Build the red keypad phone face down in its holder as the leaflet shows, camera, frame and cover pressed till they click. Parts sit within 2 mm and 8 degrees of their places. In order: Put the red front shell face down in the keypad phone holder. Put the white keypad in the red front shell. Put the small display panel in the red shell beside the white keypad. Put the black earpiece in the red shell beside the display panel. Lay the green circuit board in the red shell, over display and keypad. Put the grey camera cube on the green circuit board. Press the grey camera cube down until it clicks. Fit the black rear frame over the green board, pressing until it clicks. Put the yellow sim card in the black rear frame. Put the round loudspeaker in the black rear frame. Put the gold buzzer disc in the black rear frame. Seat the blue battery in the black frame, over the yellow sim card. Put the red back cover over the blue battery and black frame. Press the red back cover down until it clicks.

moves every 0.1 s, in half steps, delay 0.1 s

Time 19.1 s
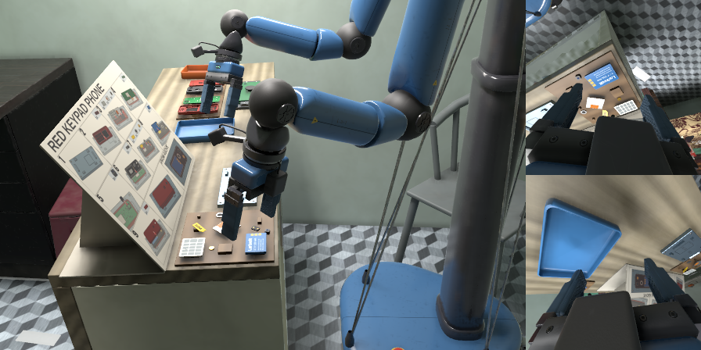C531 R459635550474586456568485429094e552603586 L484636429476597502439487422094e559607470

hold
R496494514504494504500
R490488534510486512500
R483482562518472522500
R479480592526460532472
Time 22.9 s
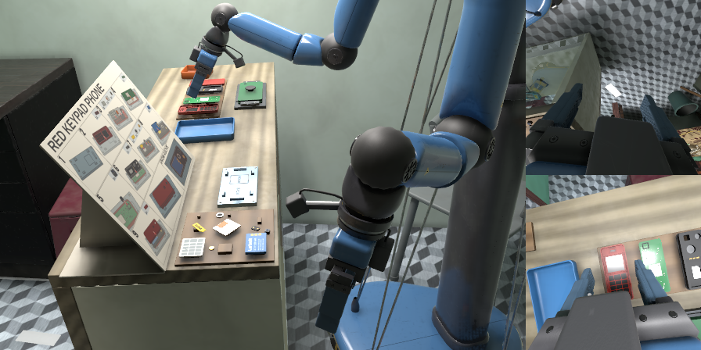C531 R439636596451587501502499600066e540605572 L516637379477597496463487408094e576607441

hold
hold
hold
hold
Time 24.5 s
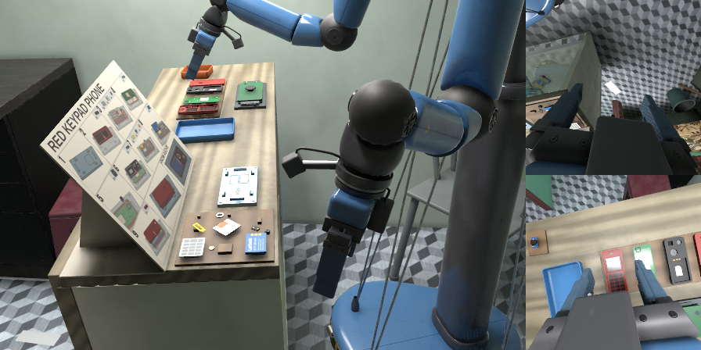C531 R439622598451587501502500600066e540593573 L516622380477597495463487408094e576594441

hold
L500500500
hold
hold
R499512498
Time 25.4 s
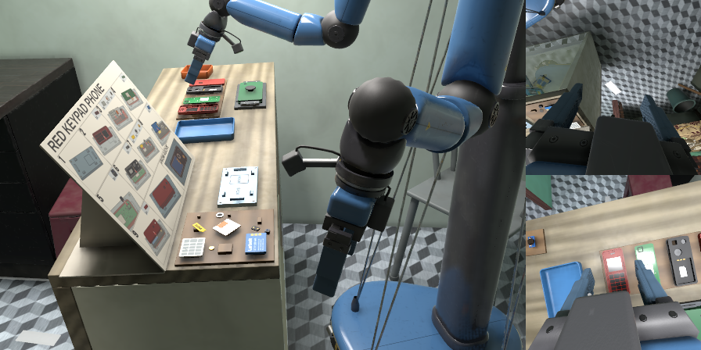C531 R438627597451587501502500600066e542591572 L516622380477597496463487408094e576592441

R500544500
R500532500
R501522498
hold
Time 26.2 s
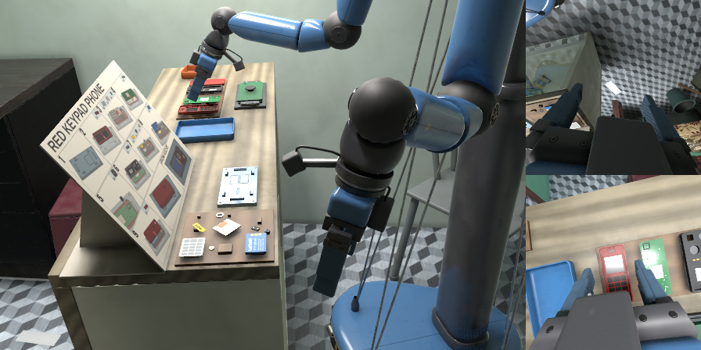C531 R438638596451587501501500600066e543591572 L516622380477597496463487408094e576592441

R498510499
R498518499
R498526499500498500500
R498530499
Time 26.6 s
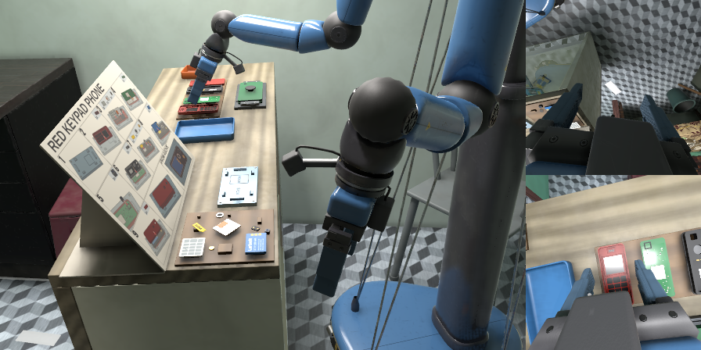C531 R438641596452587501501500600066e543591572 L516622380477597496463487408094e576592441

R498526499
R500522500
R502516499
R502510501500500500497
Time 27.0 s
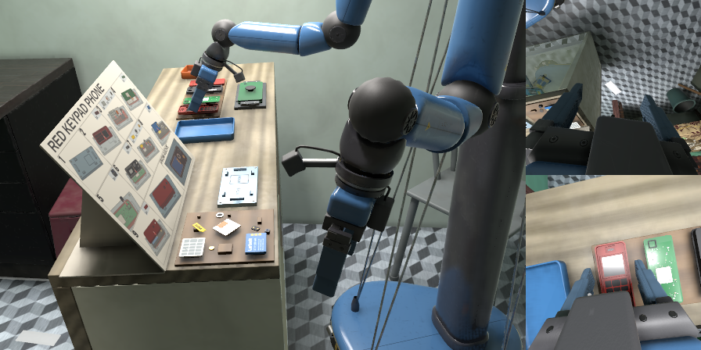C531 R438647596452587500500500600066e542591572 L516622380477597496463487408094e576592441

R500506500
hold
hold
hold
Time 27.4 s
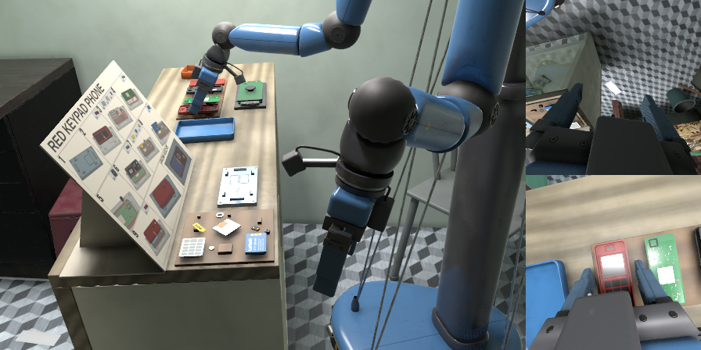C531 R438648596452588500500500600064e542591572 L516622380477597496463487408094e576592441

R500500500500500500497
hold
R500498500500500500497
hold
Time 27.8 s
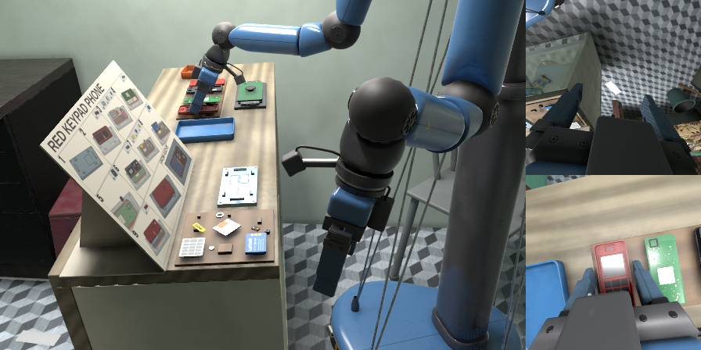C531 R438648596452588500500500600060e542591572 L516622380477597496463487408094e576592441

R500498500500500500497
hold
R500500500500500500497
hold
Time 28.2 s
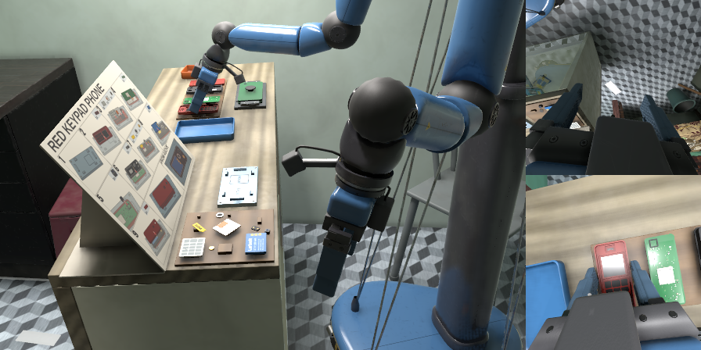C531 R438648596452588500500500600054e542591572 L516622380477597496463487408094e576592441

R502500501500500500497
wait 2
R500498500
R500492500
R501482498
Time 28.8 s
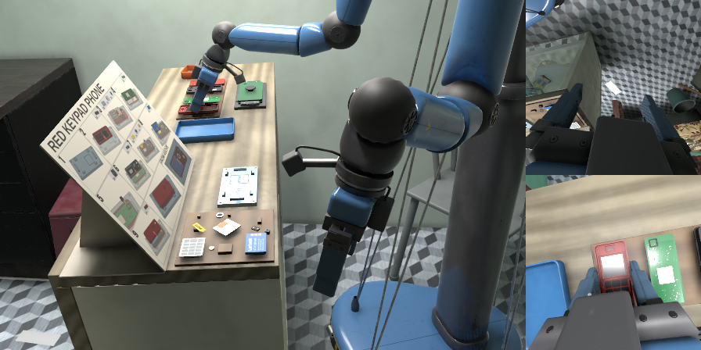C531 R438648596452588500500500600051e542591572 L516622380477597496463487408094e576592441

R506468485500504500500
R511458468500508500500
R520464435500518500500
R530476409500530500500
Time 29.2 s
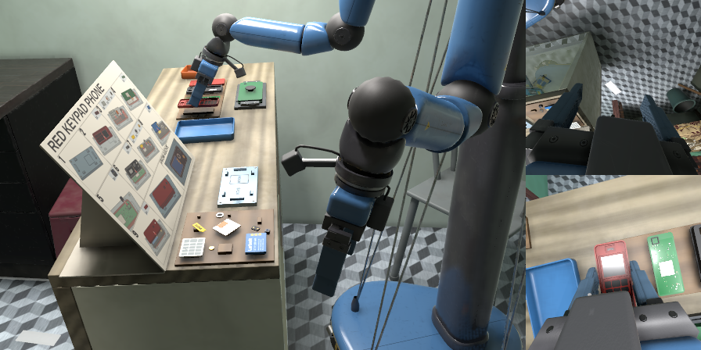C531 R439641591452587503505500600051e544592570 L516622380477597495463487408094e576592441

R536488396500540500500
R537494392500544500500
R537498390498548499500
R539500392498552499500
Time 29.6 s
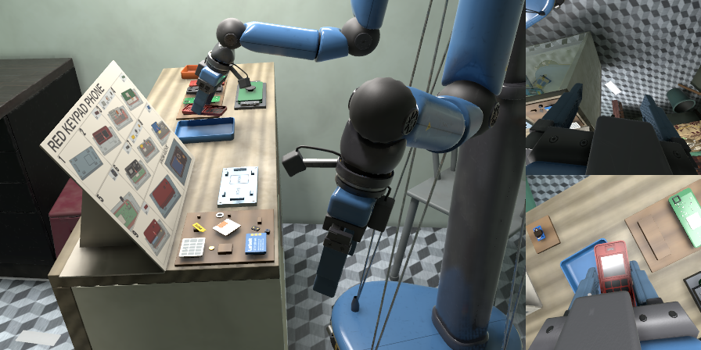C531 R447638568455587517535500594051e553594564 L516622380477597495463487408094e576592441

R538502394500554500500
R539502392500556500500
R541500391498556499500
R542500389498556499500
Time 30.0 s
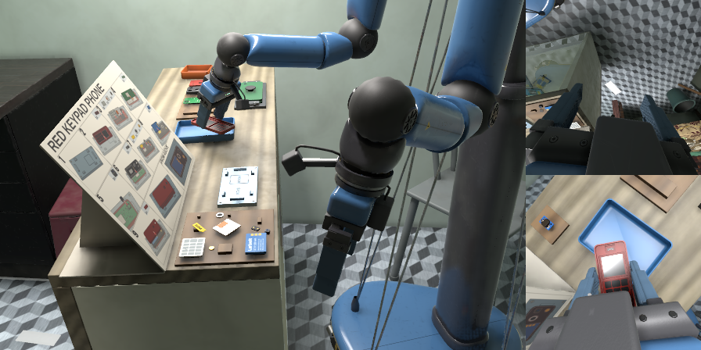C531 R456638544465587534569500572051e550593557 L516622380477597495463487408094e576592441

R542500389498556499500
R542500389498556499500
R542500389498552499500
R541502391498548499500
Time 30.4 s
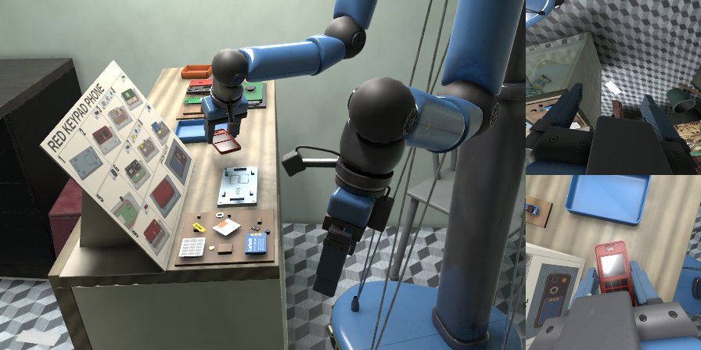C531 R465638520481587545593500538051e541589544 L516622380477597495463487408094e576592441

R539506399498542499500
R534510408498536499500
R527516425498528499500
R520520443498520499500
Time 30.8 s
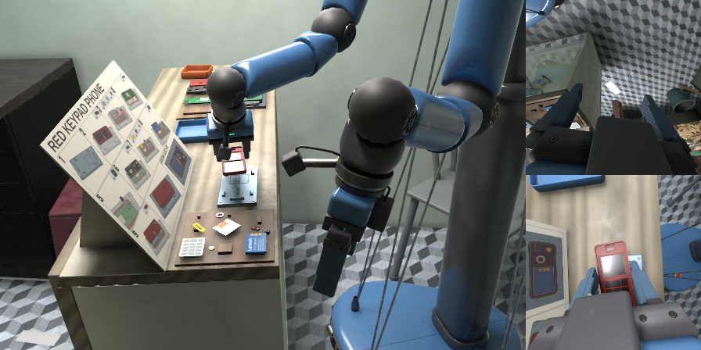C531 R473640499495587549600500509051e532580528 L516622380477597495463487408094e576592441

R514520465498512499500
R508518479498508499500
R503512490
R501504496
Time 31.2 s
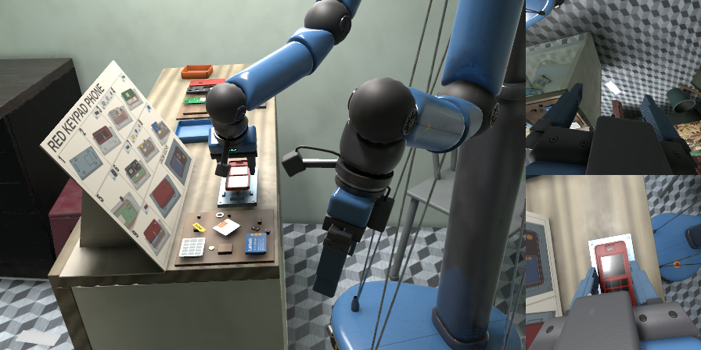C531 R476644491500587549600500500051e528574521 L516622380477597496463487408094e576592441

R501500498
hold
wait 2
R499510502
R499520502
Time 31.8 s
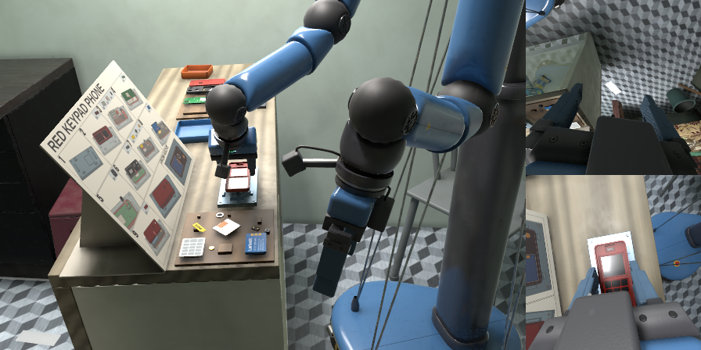C531 R476645491500587549600500500051e528573520 L516622380477597496463487408094e576592441

R499520502
R500514500500500500511
hold
hold
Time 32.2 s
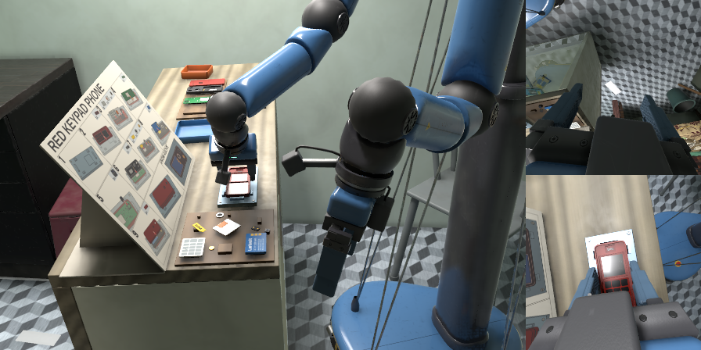C531 R476648491500587549600500500051e527572519 L516622380477597496463487408094e576592441

R500500500
hold
hold
hold
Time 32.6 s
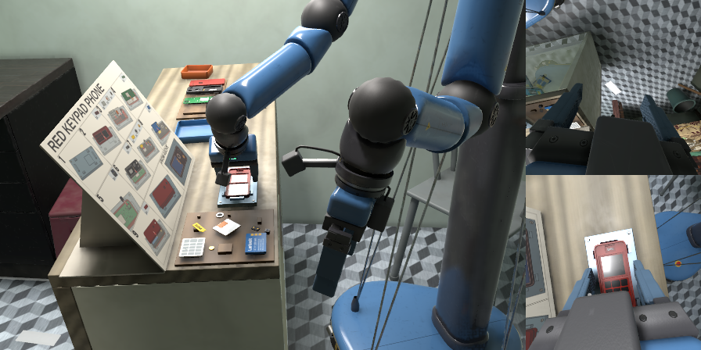C531 R476649491500587549600500500062e526571519 L516622380477597496463487408094e576592441

hold
R500490500 L486504504496514501500
R499482504498500499500 L471508508491530502500
R487476515495498496500 L454514516484546504500
R473472530491494493500 L440518523480562505469
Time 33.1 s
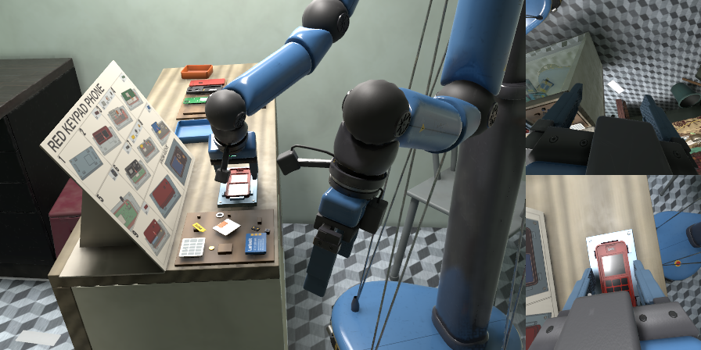C531 R475647491500588548600500500062e527573520 L513623381476597495453484413094e576592441

R452466551488488492500 L431518531477570506500
R440464573484484491500 L428518534475574508500
R436464586481480493500 L429520538473576507500
R436464594481478495500 L430520543471574506500
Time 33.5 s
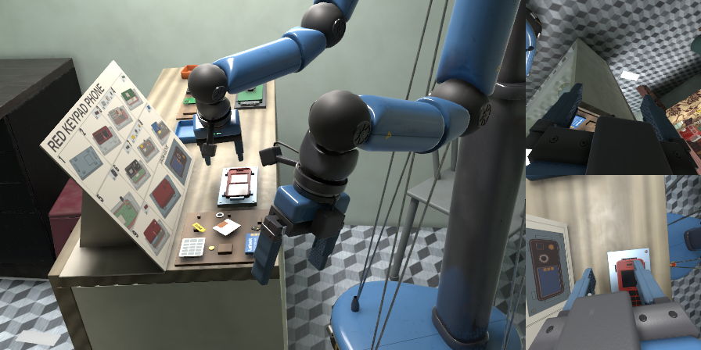C531 R466640502501592539600495508062e526578530 L498627387469595493419469451090e573592443

R441464600482478497500 L431520545471574506500
R448466604484476500500 L433520548471574506500
R455470608485474502500 L435518552469574508500
R458470611488474505500 L438518557467574507500
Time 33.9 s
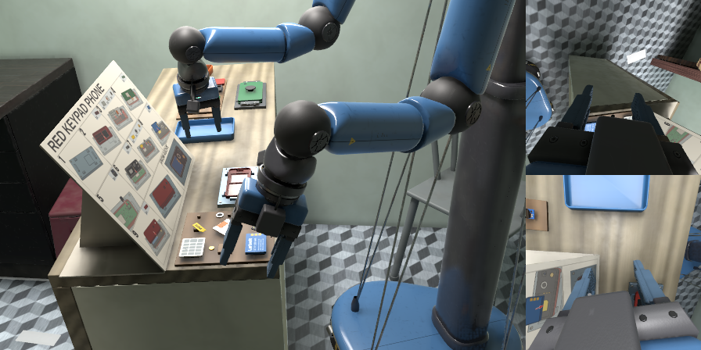C531 R453632523498597526596495526062e526582543 L483632396460592493408461509063e571592445

R468470616492474508500 L441518560467572507500
R475472618493474510500 L443516561466572509500
R483472618495474511500 L444518565464572509500
R492472618498474514500 L448518566464570509500
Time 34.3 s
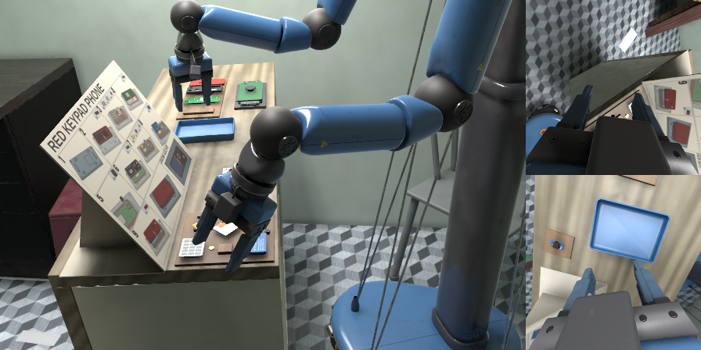C531 R446626545490598517590502543062e528586556 L471636408453588494427465559063e569592448

R501474621502474515500 L454514566464566509500
R508474621504476516500 L461512564466560509500
R516474621508476515500 L468512555471550508500
R525476619514474516500 L475510545477540508500
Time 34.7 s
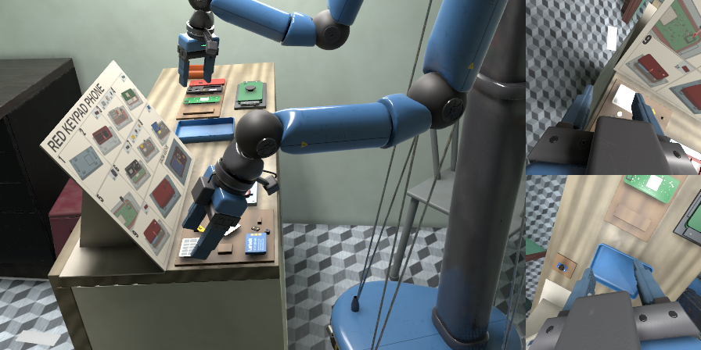C531 R445620575475596512578512561062e535589565 L459640424444583498475486596063e567592451

R536478616518474516500 L483506532484530506500
R545478614518476516500 L489504524489522503500
R549482605521478514500 L494502513493512502500
R552486596524482511500
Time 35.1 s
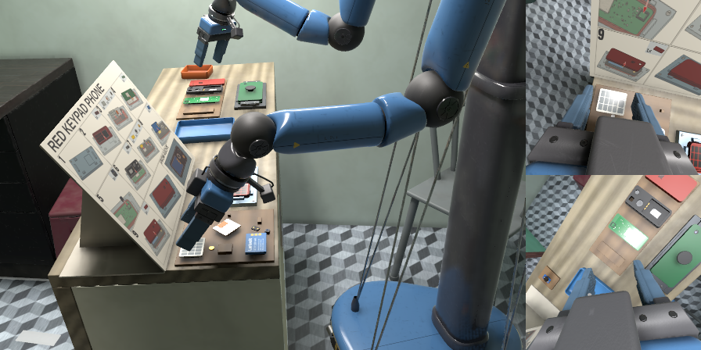C531 R452615601461591517563513576062e546592570 L454642432441581500499499600063e566592452

R549492578523484508500
R543498562521488506500
R533502545517492505500
R523504529512494503500
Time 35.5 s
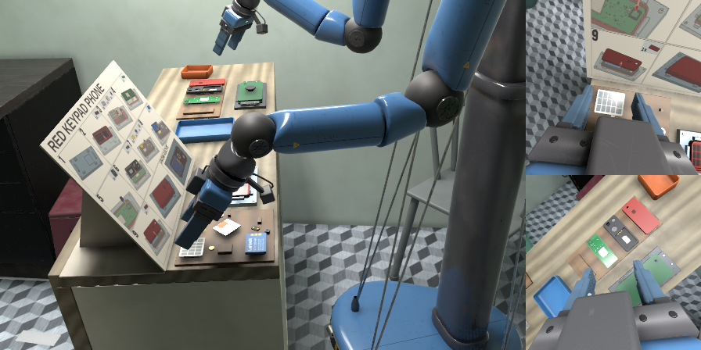C531 R463613619452584525552504585062e556594570 L454642432440580500501500600063e566592452

R513504514
hold
hold
hold
R500500500
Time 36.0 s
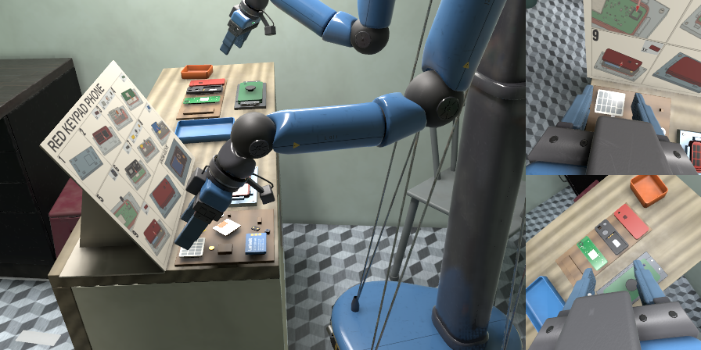C531 R466614623450582528550501587062e560595569 L454642432440580500501500600063e566592452

L502504501
L502512499
L502520499
L502522499
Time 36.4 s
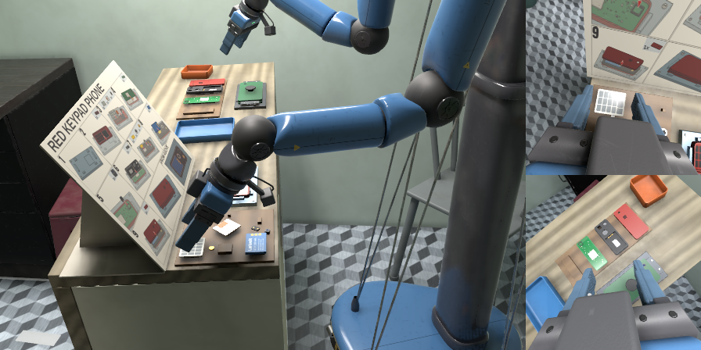C531 R466614623450582528550501586062e560595569 L454643432440580500501500600063e567592452

L500520500
L500516500
L500508500
hold
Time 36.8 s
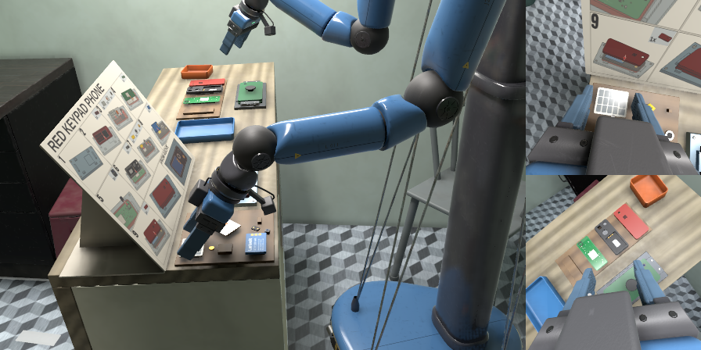C531 R466614623450582528550501586062e560595569 L454648432440580500501500600063e566592452

hold
L500500500500500500497
L500500500500500500496
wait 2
L500500500500500500497
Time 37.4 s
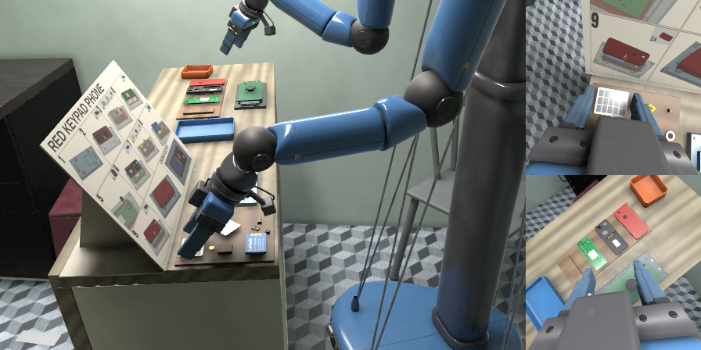C531 R466614623450582528550501586062e560595569 L454648432440580500501500600059e566592452

hold
L502498501500500500497
hold
L500500500500500500497
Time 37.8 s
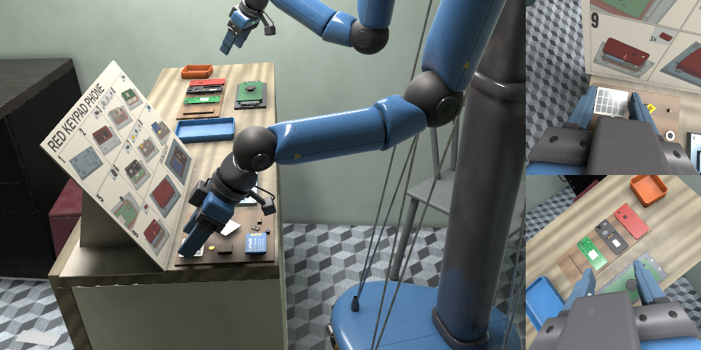C531 R466614623450582528550501586062e560595569 L454648432440580500501500600053e566592452

hold
L500500500500500500497
hold
L500500500501500498497
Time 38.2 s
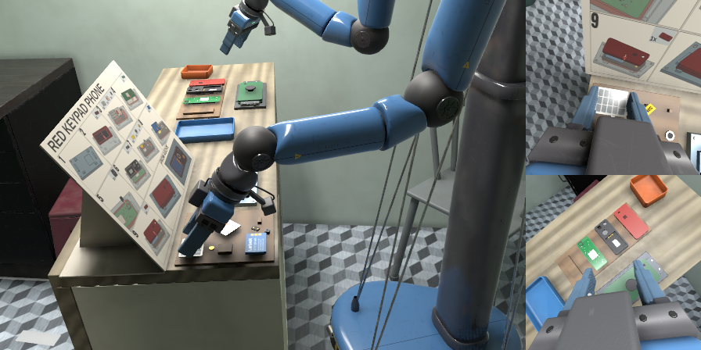C531 R466614623450582528550501586062e560595569 L454648432440580500501500600047e566592452

hold
L500500500500500500497
hold
L500500500500500500497
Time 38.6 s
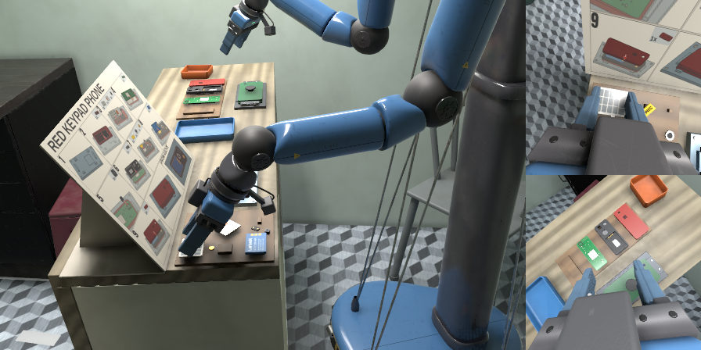C531 R466614623450582528550501586062e560595569 L454648432441581500501500600041e566592452

hold
L500500500500500500497
hold
L500500500500500500497
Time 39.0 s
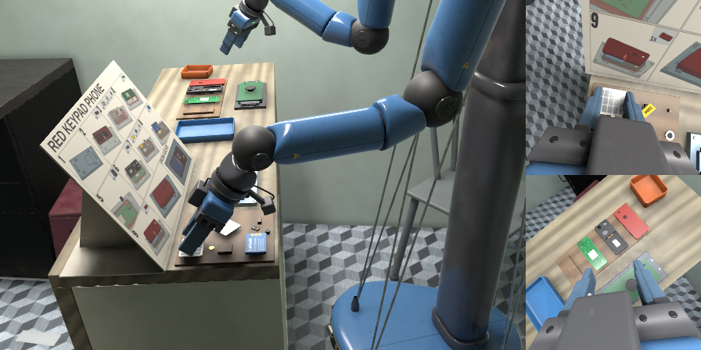C531 R466614623450582528550501586062e560595569 L454648432441581500501500600035e566592452

hold
L500500500500500500497
hold
L500500500500500500497
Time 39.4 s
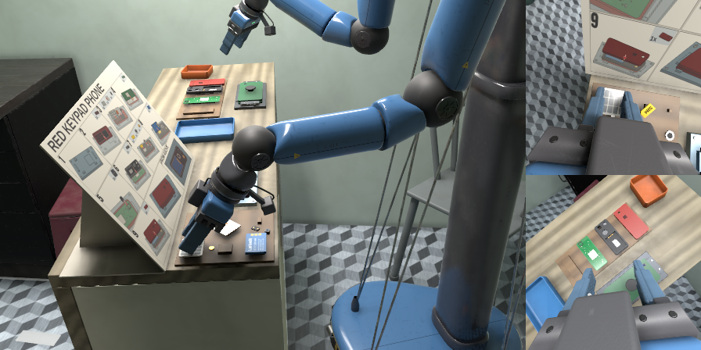C531 R466614623450582528550501586062e560595569 L454648432441581500501500600029e566592452

hold
L500500500500500500497
hold
L500500500500500500497
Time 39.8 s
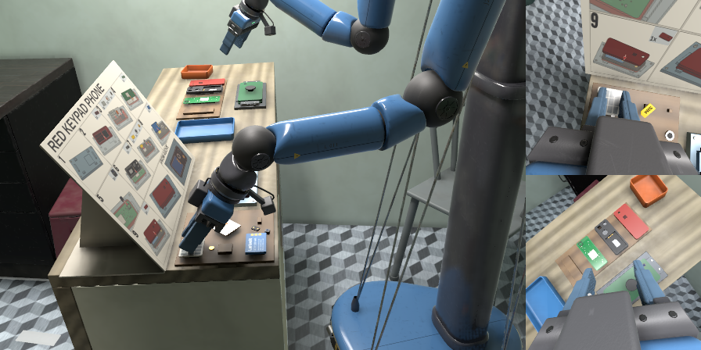C531 R466614623450582528550501586062e560595569 L454648432441581500501500600023e566592452

hold
L500500500500500500497
hold
L500500500500500500497
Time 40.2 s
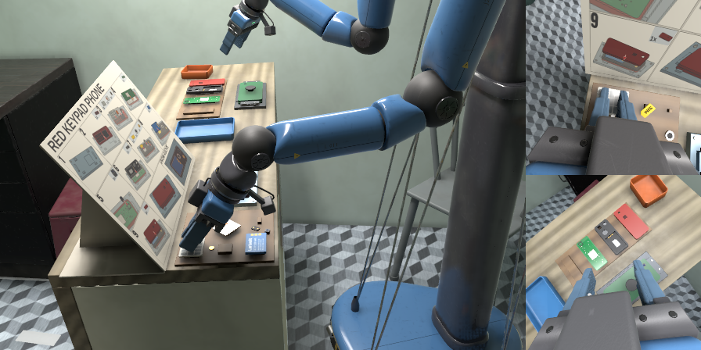C531 R466614623450582528550501586062e560595569 L454648432441581500501500600017e566592452

hold
L500500500500500500497
hold
L500500500500500500497
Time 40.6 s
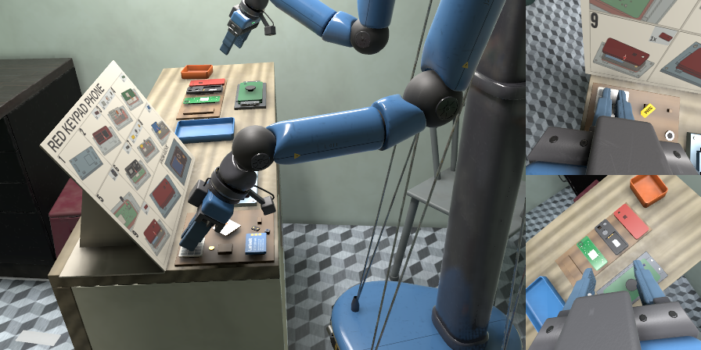C531 R466614623450582528550501586062e560595569 L454648432441581500501500600011e566592452

hold
L500500500500500500497
hold
L500498500
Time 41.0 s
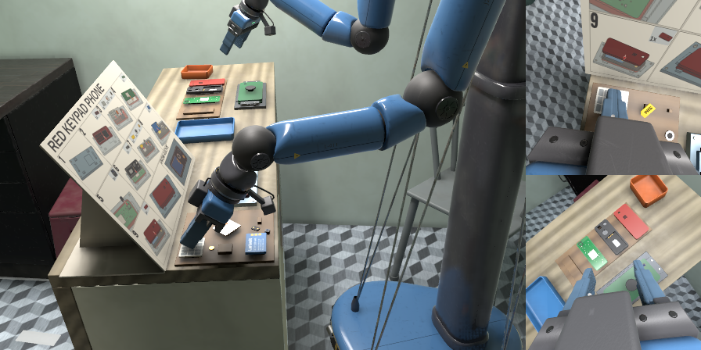C531 R466614623450582528550501586062e560595569 L454648432441581500501500600000e566592452

L500492500
L502480501
L504466509
L510456524
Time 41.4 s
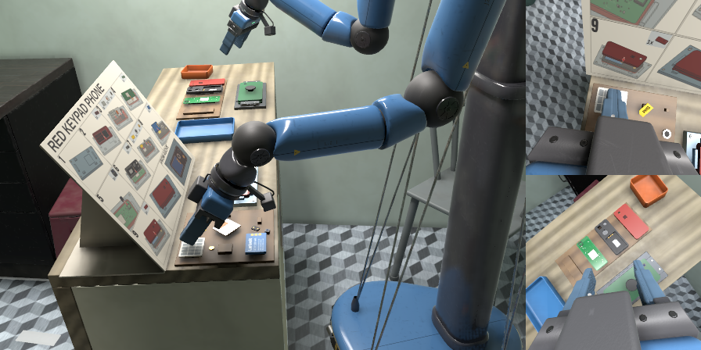C531 R466614623450582528550500586062e560595569 L455645432441581500500500600000e566592452

L520460553
L531470581498500501500
L535482597496500501500
L537492604496500501500
